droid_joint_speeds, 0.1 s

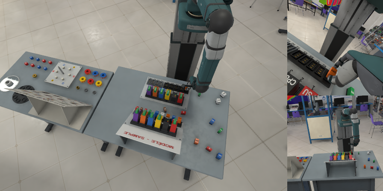R joints -5 73 100 47 -159, 347 1 58, -6 -22 -97, -98 19 2, 11, tips 15 28 124, 16 64 125, 7 45 63. Torso joints 858. Base. Camera 1026 -186 1044, -51 -10 -86, -11 99 -5

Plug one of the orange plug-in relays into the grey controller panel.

[0.00, 0.03, -0.03, 0.00, 0.00, 1.00, 0.000, 0.000, 0.000, 0.000, 0.000, 0.000, 0.000, 0.000, 0.000, 0.000, 0.000, 0.000, 0.00]
